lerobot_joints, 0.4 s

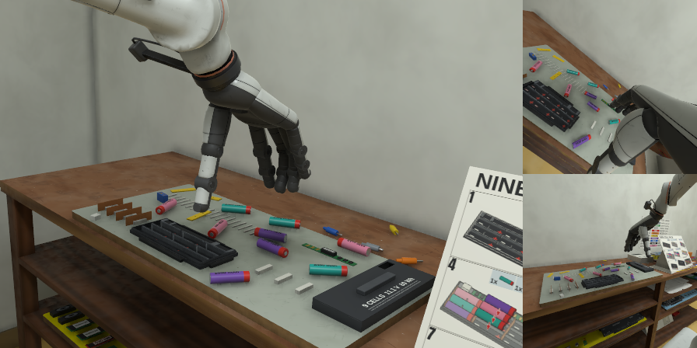R joints 31 -14 120 13 52 -59, 498 -163 179, 0 0 -100, 100 0 0, 136, tips 21 -15 175, 29 148 177, 6 146 178, -18 149 173, -40 147 146. Torso joints 372. Base. Camera -110 -701 437, 74 61 -28, 64 -76 5
{"j1.pos": 31.2, "j2.pos": -14.3, "j3.pos": 120.2, "j4.pos": 12.7, "j5.pos": 51.8, "j6.pos": -58.9, "grip.pos": 100, "thumb_x.pos": 21.2, "thumb_y.pos": -15.5, "thumb_z.pos": 175.3, "index_x.pos": 29.5, "index_y.pos": 148.5, "index_z.pos": 176.9, "middle_x.pos": 5.7, "middle_y.pos": 145.9, "middle_z.pos": 178.0, "ring_x.pos": -17.8, "ring_y.pos": 148.8, "ring_z.pos": 172.9, "little_x.pos": -39.9, "little_y.pos": 147.0, "little_z.pos": 145.9, "t1.pos": 372.3, "forward.pos": 0.0, "left.pos": 0.0, "turn_left.pos": 0.0}

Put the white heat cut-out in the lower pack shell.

{"j1.pos": 31.2, "j2.pos": -14.3, "j3.pos": 120.2, "j4.pos": 12.7, "j5.pos": 51.8, "j6.pos": -58.9, "grip.pos": 73, "thumb_x.pos": 21.2, "thumb_y.pos": -15.5, "thumb_z.pos": 175.3, "index_x.pos": 22.5, "index_y.pos": 148.5, "index_z.pos": 175.9, "middle_x.pos": 9.0, "middle_y.pos": 61.8, "middle_z.pos": 111.3, "ring_x.pos": -14.0, "ring_y.pos": 56.8, "ring_z.pos": 96.4, "little_x.pos": -29.4, "little_y.pos": 54.3, "little_z.pos": 90.2, "t1.pos": 372.3, "forward.pos": 0.0, "left.pos": 0.0, "turn_left.pos": 0.0}
